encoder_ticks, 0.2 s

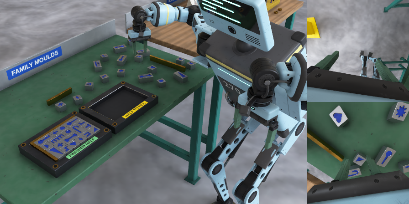R joints 124 128 -84 110 -89 97 -92, 175 -655 70, -1 0 -100, 96 -28 0, 48. L joints 7 130 47 104 128 -94 40, 443 316 275, 0 0 -100, 0 -100 0, 110. Torso joints 328. Base. Camera 1199 830 997, -49 -66 -57, -80 60 0
3456,3505,1092,3300,1039,3154,1002,48,2130,3527,2585,3228,3506,975,2503,110,328,0,0,2048

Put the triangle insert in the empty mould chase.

3453,3506,1092,3288,1039,3147,1222,48,2130,3527,2584,3228,3506,976,2503,110,329,0,0,2048
